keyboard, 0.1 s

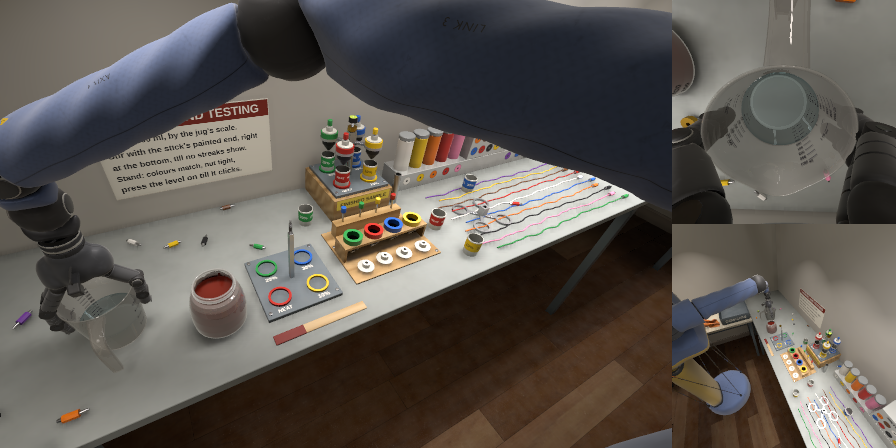R -443 608 425, -1 100 1, -88 0 -47, 116, tips 0 -76 175, 15 61 178, -15 62 178. Base. Camera 695, 4 63 77, 100 -7 0

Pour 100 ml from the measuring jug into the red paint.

> d1 r15 x15
